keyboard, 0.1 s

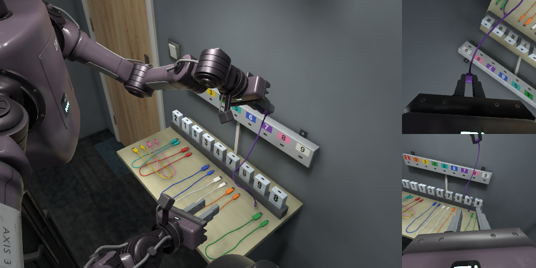R 16 576 420, 63 29 72, 78 -25 -58, 32. L 168 414 609, 69 67 27, -68 49 54, 15. Base. Camera 796, 0 63 77, 100 0 0

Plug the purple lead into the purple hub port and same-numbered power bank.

R> a1 f5 w4 l8 L> a3 r15 s6 l1 x14
